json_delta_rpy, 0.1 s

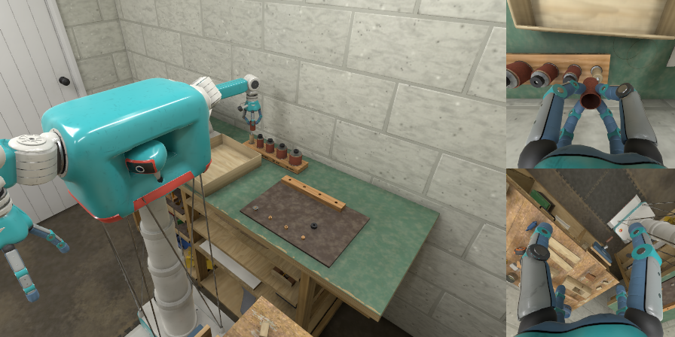R 296 -380 455, 1 -9 -100, 2 100 -9, 126, tips 0 -73 123, 72 0 123, 0 72 123, -72 0 123. L -157 733 164, 1 0 -100, -72 -70 -1, 23, tips 0 18 123, 18 0 123, 0 -18 123, -18 0 123. Base. Camera 825 -361 901, -55 61 -58, 75 66 -1

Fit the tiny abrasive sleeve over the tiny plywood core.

{"left": {"position": {"x": -2.7, "y": 1.0, "z": -7.0}, "grip": 0.07}}
